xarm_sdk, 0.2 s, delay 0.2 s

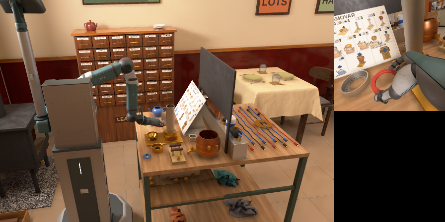R 193 -525 57, 65 -48 -59, -60 -80 0, 51, tips 16 0 124, 15 89 126, 6 45 64. Base. Camera -1502 -302 974, 89 -15 -43, -17 -99 -1
arm.set_servo_cartesian([193.0, -525.3, 56.6, 179.6, -53.7, -36.2])
arm.set_gripper_position(454)
arm.move_thumb(15.5, 0.5, 124.2)
arm.move_index(15.1, 89.0, 125.7)
arm.move_middle(6.1, 44.5, 64.0)
base.move(0.0, 0.0, 0.0)

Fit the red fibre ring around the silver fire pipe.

arm.set_servo_cartesian([163.2, -508.2, 135.2, 179.0, -54.2, -38.7])
arm.set_gripper_position(318)
arm.move_thumb(16.0, 8.4, 124.7)
arm.move_index(15.4, 80.9, 126.1)
arm.move_middle(6.1, 44.5, 63.9)
base.move(0.1, 0.0, 0.0)
